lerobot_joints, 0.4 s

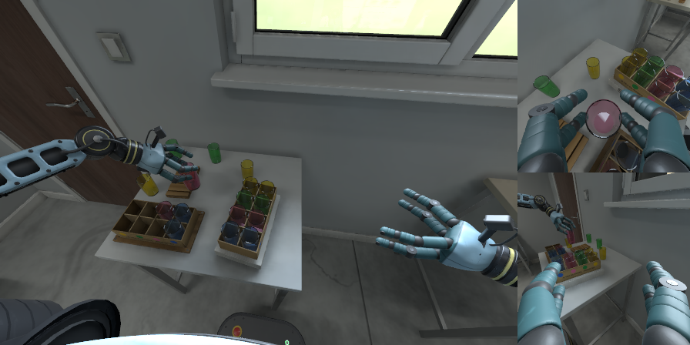R joints -25 18 40 135 -78 79 -144, 370 -247 265, 57 79 -22, 81 -58 -2, 112, tips 19 -66 131, 19 66 131, -19 66 131, -19 -66 131. L joints 96 90 -106 112 -59 42 -140, 483 290 213, 44 -60 -67, -81 -59 0, 43, tips 19 29 131, 19 -30 131, -19 -31 131, -19 31 131. Torso joints 752. Base. Camera 129 14 630, 65 11 -75, 16 -99 0
{"right_j1.pos": -24.5, "right_j2.pos": 17.7, "right_j3.pos": 40.0, "right_j4.pos": 134.7, "right_j5.pos": -78.0, "right_j6.pos": 79.5, "right_j7.pos": -144.1, "right_grip.pos": 100, "right_thumb_x.pos": 18.6, "right_thumb_y.pos": -65.9, "right_thumb_z.pos": 131.2, "right_index_x.pos": 18.6, "right_index_y.pos": 65.7, "right_index_z.pos": 131.2, "right_middle_x.pos": -18.6, "right_middle_y.pos": 65.7, "right_middle_z.pos": 131.2, "right_ring_x.pos": -18.6, "right_ring_y.pos": -65.7, "right_ring_z.pos": 131.2, "left_j1.pos": 95.5, "left_j2.pos": 90.0, "left_j3.pos": -106.1, "left_j4.pos": 112.2, "left_j5.pos": -58.9, "left_j6.pos": 42.3, "left_j7.pos": -139.9, "left_grip.pos": 38, "left_thumb_x.pos": 18.6, "left_thumb_y.pos": 29.3, "left_thumb_z.pos": 130.9, "left_index_x.pos": 18.6, "left_index_y.pos": -29.7, "left_index_z.pos": 130.8, "left_middle_x.pos": -18.6, "left_middle_y.pos": -30.6, "left_middle_z.pos": 131.2, "left_ring_x.pos": -18.6, "left_ring_y.pos": 30.6, "left_ring_z.pos": 131.0, "t1.pos": 752.3, "forward.pos": 0.0, "left.pos": 0.0, "turn_left.pos": 0.0}

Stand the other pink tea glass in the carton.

{"right_j1.pos": -24.4, "right_j2.pos": 17.9, "right_j3.pos": 40.1, "right_j4.pos": 134.8, "right_j5.pos": -78.0, "right_j6.pos": 79.4, "right_j7.pos": -143.6, "right_grip.pos": 100, "right_thumb_x.pos": 18.6, "right_thumb_y.pos": -65.8, "right_thumb_z.pos": 131.2, "right_index_x.pos": 18.6, "right_index_y.pos": 65.7, "right_index_z.pos": 131.2, "right_middle_x.pos": -18.6, "right_middle_y.pos": 65.7, "right_middle_z.pos": 131.2, "right_ring_x.pos": -18.6, "right_ring_y.pos": -65.7, "right_ring_z.pos": 131.2, "left_j1.pos": 100.1, "left_j2.pos": 117.0, "left_j3.pos": -108.5, "left_j4.pos": 126.5, "left_j5.pos": -63.7, "left_j6.pos": 49.6, "left_j7.pos": -141.8, "left_grip.pos": 38, "left_thumb_x.pos": 18.6, "left_thumb_y.pos": 29.5, "left_thumb_z.pos": 130.9, "left_index_x.pos": 18.6, "left_index_y.pos": -29.6, "left_index_z.pos": 130.4, "left_middle_x.pos": -18.6, "left_middle_y.pos": -19.6, "left_middle_z.pos": 129.2, "left_ring_x.pos": -18.6, "left_ring_y.pos": 19.6, "left_ring_z.pos": 129.0, "t1.pos": 750.4, "forward.pos": 0.0, "left.pos": 0.1, "turn_left.pos": 0.0}
